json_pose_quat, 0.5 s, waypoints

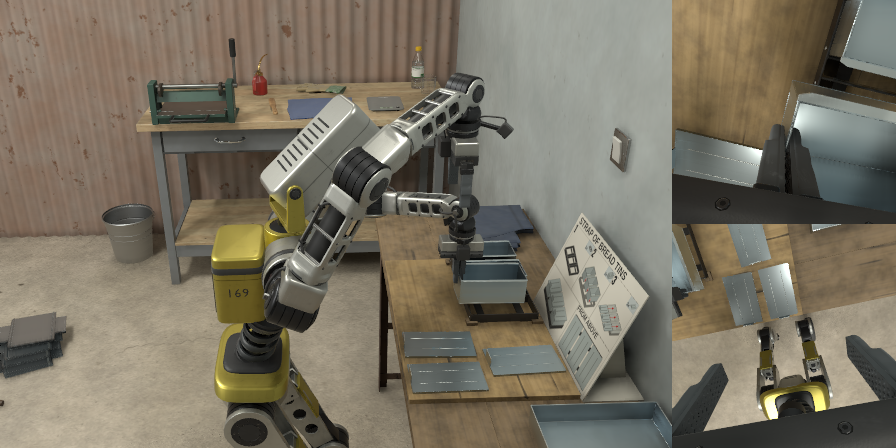R 399 -59 518, 0 0 -100, 0 -100 0, 110. L 480 231 132, -2 0 -100, 100 -2 -2, 2. Base. Camera 98 -1371 1095, 3 90 -44, 100 -4 -2
{"right": {"position": [0.399, -0.059, 0.518], "rotation": [0.000, -1.000, 0.000, -0.001], "gripper": 0.110}, "left": {"position": [0.480, 0.231, 0.132], "rotation": [0.006, -0.713, -0.701, 0.006], "gripper": 0.002}, "base": [0.000, 0.000, 0.000]}

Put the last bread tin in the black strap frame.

{"right": {"position": [0.399, -0.059, 0.519], "rotation": [0.001, -1.000, 0.000, -0.001]}, "left": {"position": [0.518, 0.232, 0.108], "rotation": [0.001, -0.713, -0.701, -0.001], "gripper": 0.000}, "base": [-0.001, 0.000, 0.000]}
